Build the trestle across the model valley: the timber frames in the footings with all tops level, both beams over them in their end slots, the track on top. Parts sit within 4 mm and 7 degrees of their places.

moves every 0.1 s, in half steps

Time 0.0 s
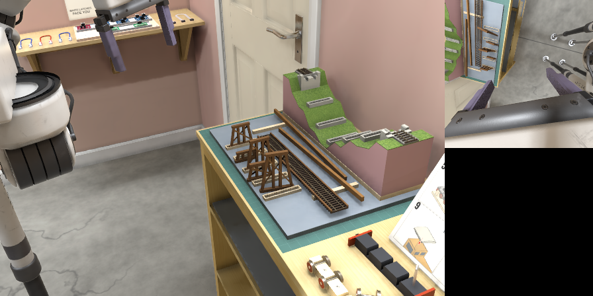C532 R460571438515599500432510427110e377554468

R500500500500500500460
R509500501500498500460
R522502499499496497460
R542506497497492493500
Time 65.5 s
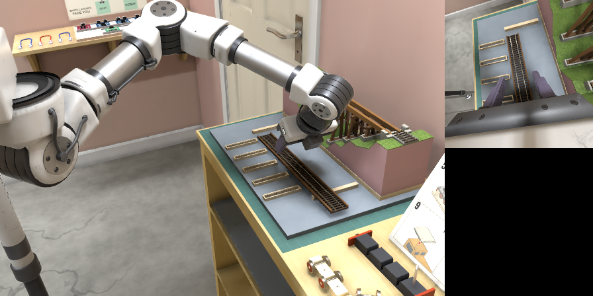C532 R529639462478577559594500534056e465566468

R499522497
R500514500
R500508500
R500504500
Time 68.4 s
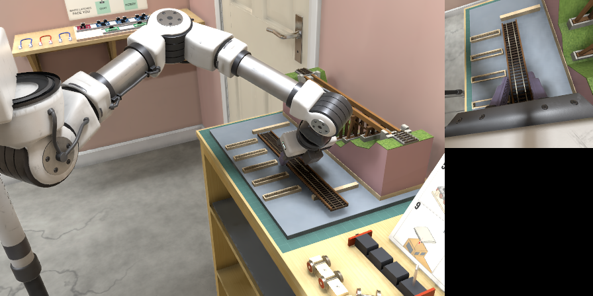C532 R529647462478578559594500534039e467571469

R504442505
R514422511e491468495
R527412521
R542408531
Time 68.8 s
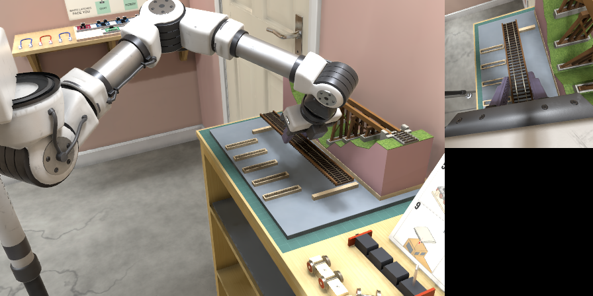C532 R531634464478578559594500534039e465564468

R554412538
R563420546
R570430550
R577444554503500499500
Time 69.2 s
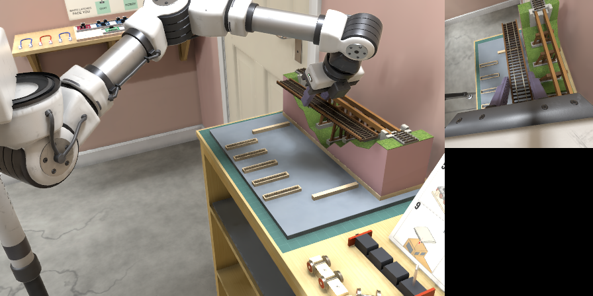C532 R545614474477578558594501535039e471559461

R580456557
R570480550
R556502539
R533518523
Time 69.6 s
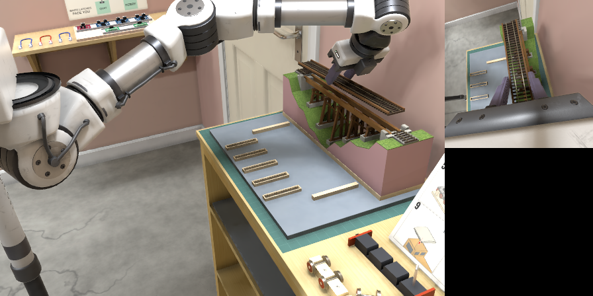C532 R559609485477577559594501535039e482563452

R514522508
R503520502
R499514502
R500508500
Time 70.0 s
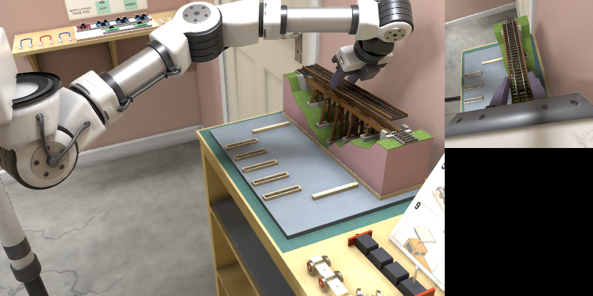C532 R561612486478577560594500535039e484566452

R500504500
hold
hold
hold
R500506500
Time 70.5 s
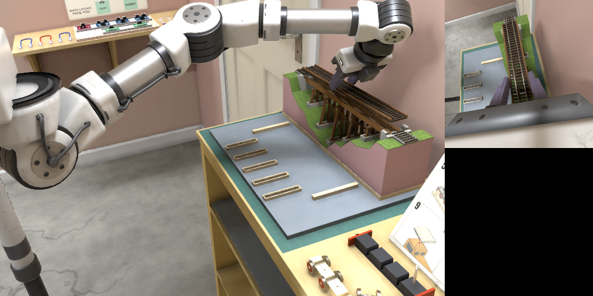C532 R561613486478577560594500535039e484566452

R500512500
R500514500
R499514502
R499514502
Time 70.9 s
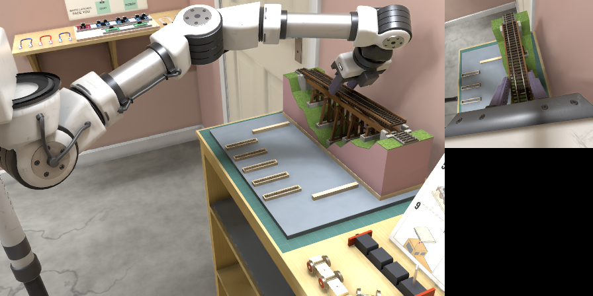C532 R561616486478577560594500535039e484567452

R500512500
R500510500
R500508500502500501500
R500508500504500500500
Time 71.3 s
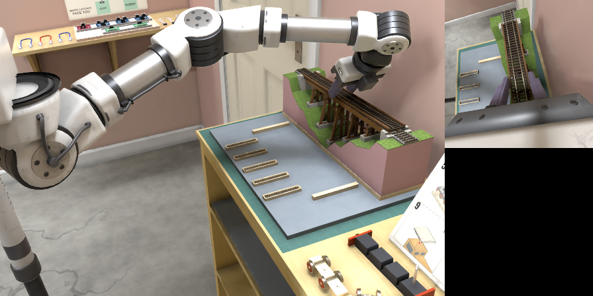C532 R561618486477576560594500535039e484568453

R501506498504500500500
R501504498
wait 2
R500502500500500500515
hold
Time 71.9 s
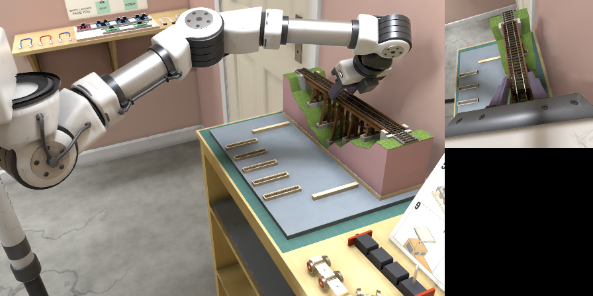C532 R561619486477575562594500535039e484568452

hold
hold
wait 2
R500494500
R500486500
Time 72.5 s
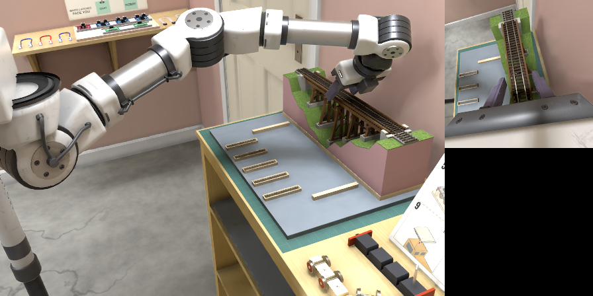C532 R561619486477575562594500535054e484568452

R500472500500500500540
R498456499500500500540
R488440493500500500540
R469426481500500500540
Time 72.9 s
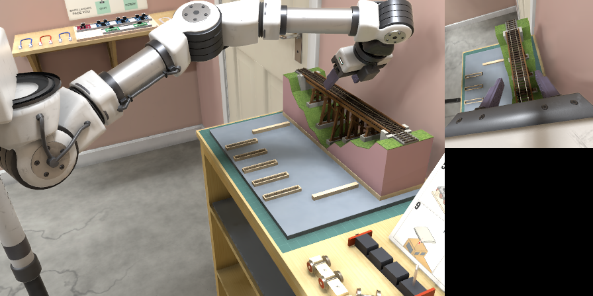C532 R560610485477575562594500535073e483564452

R448426470500500500537
R430436461
R418450454
R413462451
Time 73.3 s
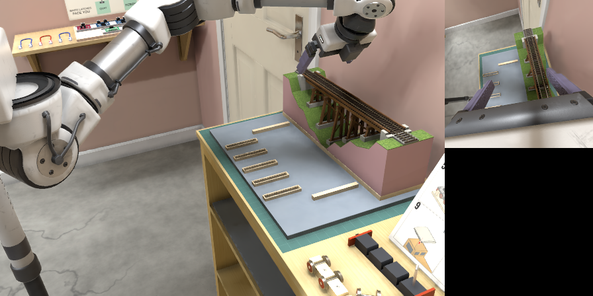C532 R547596477478576562594499534110e471551457

R420474455
R438484464
R456492475
R473498483
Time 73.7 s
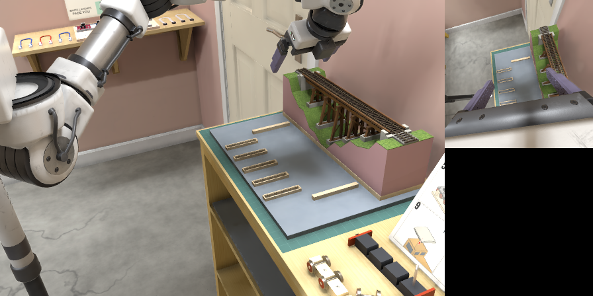C532 R533592469478576562594499534110e460545461

R485500491
R495500497
hold
hold
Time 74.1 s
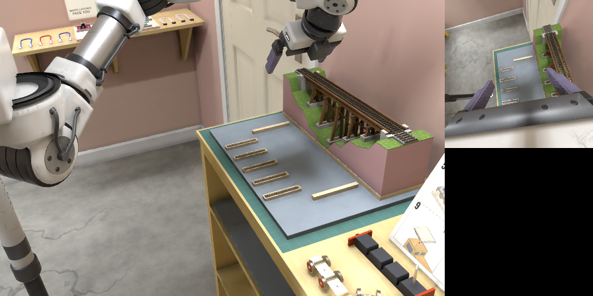C532 R531591468478576561594500535110e459544461

hold
R500500500502500501500
hold
hold
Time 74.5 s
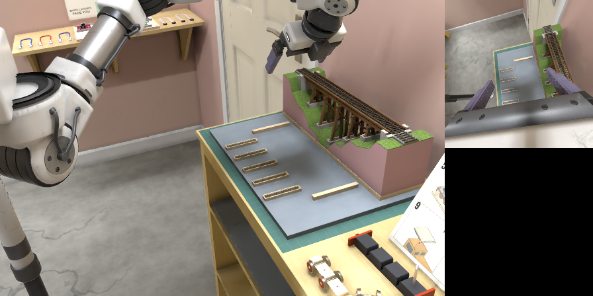C532 R531592468477575562594500535110e459544461

hold
hold
hold
hold
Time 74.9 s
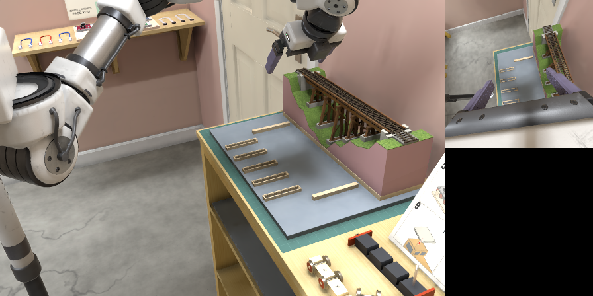C532 R531592468477575562594500535110e459544461

hold
hold
hold
hold
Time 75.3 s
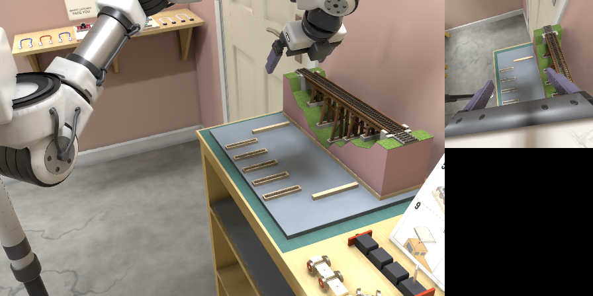C532 R531592468477575562594500535110e459544461

done
